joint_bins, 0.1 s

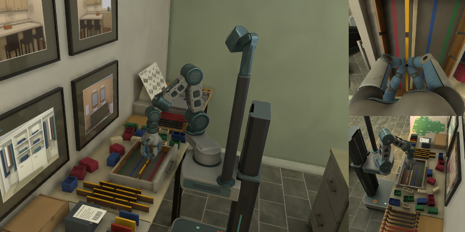R joints 51 -89 5 138 0 37 81, 370 28 863, 0 0 -100, 72 -69 0, 7, tips 0 -12 156, 13 0 156, 0 13 156, -13 0 156. Torso joints 561. Base. Camera -83 1344 1749, 22 -88 -41, -96 -28 7

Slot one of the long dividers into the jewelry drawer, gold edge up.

128 128 129 128 128 127 128 0 128 128 128 128 128 128 128 128 128 128 128 128 128 128 128 128
